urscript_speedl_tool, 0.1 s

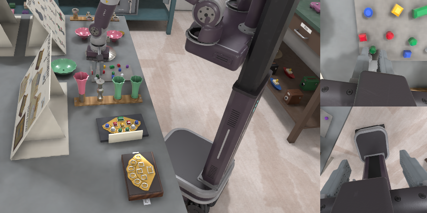R 132 572 1422, 0 100 0, 53 0 85, 94. L -174 864 1184, -1 100 0, 100 1 5, 20. Base. Camera 906, 9 66 75, 99 -13 0

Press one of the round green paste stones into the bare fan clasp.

speedl(in_tool([0.000, 0.000, 0.000, 0.00, 0.00, 0.00]), a=5) # right
rq_move(0) # right
speedl(in_tool([0.005, -0.003, 0.025, 0.00, 0.00, 0.00]), a=5) # left
rq_move(201) # left
set_base([0.000, 0.000, 0.00])
